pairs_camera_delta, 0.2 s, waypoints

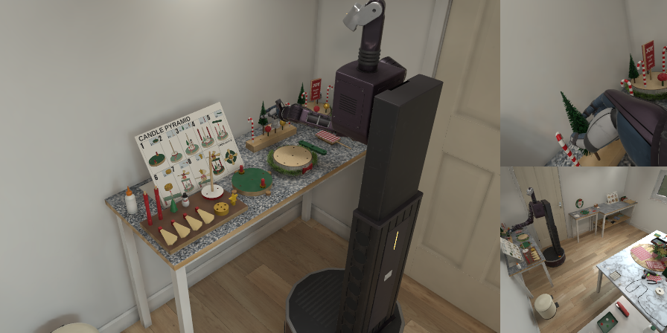R 60 -231 2086, -85 27 46, 26 -55 79, 14, tips 13 21 104, 13 57 105, 5 38 53, -8 35 48, -18 35 44. Base. Camera 1949, -1 -82 -57

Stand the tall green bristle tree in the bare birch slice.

position x=+40 y=+28 z=-78 rotation rx=-1.0 ry=-12.8 rz=-8.4 grip=-14 thumb thumb_x=+1 thumb_y=+10 thumb_z=-2 index index_x=+1 index_y=-10 index_z=-3 middle middle_x=+0 middle_y=+0 middle_z=+0 ring ring_x=-1 ring_y=+1 ring_z=-1 little little_x=+1 little_y=-1 little_z=+1 | base forward=+0 left=+0 turn_left=+0.0
